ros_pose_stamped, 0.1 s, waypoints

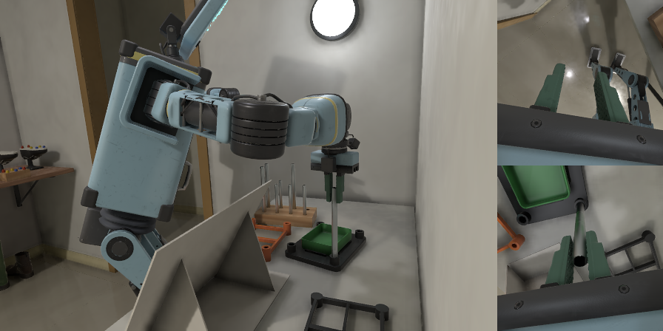R 440 -372 925, 0 0 -100, 58 -81 0, 16. L 329 310 1013, 1 1 -100, 0 -100 -1, 36. Base. Camera 28 -1061 1176, 25 95 -19, 96 -27 -6
right_pose: {position: {x: 0.4404, y: -0.3719, z: 0.9251}, orientation: {x: -0.952, y: -0.305, z: -0.001, w: 0.001}}
right_gripper: {position: 0.0159}
left_pose: {position: {x: 0.3293, y: 0.3101, z: 1.0133}, orientation: {x: -1.000, y: -0.001, z: -0.003, w: 0.003}}
left_gripper: {position: 0.0361}
base: {forward: 0.0000, left: 0.0000, turn_left: 0.000}

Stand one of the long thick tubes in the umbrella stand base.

right_pose: {position: {x: 0.4401, y: -0.3722, z: 0.9270}, orientation: {x: -0.951, y: -0.309, z: 0.003, w: 0.000}}
right_gripper: {position: 0.0366}
left_pose: {position: {x: 0.3289, y: 0.3096, z: 1.0130}, orientation: {x: -1.000, y: 0.000, z: 0.000, w: 0.000}}
base: {forward: 0.0000, left: 0.0003, turn_left: 0.000}
